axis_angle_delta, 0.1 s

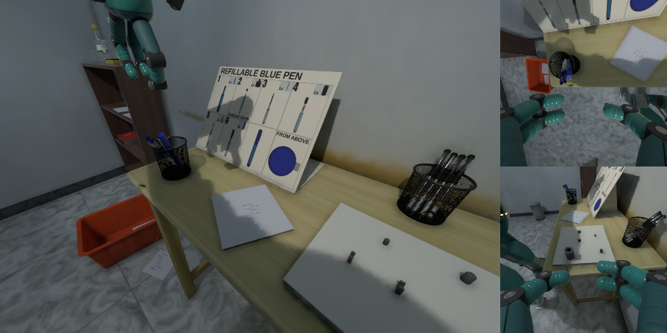R 423 -234 159, 2 85 -53, 100 -2 1, 34, tips 0 -26 129, 12 25 131, -12 25 131. L 301 421 256, 4 19 -98, -8 -98 -20, 50, tips 0 34 131, 12 -33 132, -12 -33 132. Base. Head 43 32. Camera 173 61 297, 62 58 -52, 68 -73 0

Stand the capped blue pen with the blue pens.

done
